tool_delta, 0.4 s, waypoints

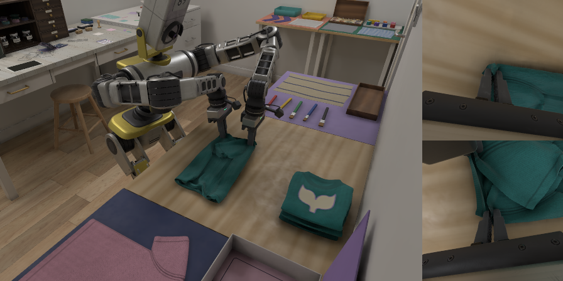R 52 637 990, 17 98 -10, -47 -1 -88, 6. L 153 636 942, -2 100 0, -46 0 -89, 7. Base. Camera 660, 0 56 83, 100 -1 0

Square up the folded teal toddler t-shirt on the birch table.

R519566410507501502499 L498567409498500502499 B500500500
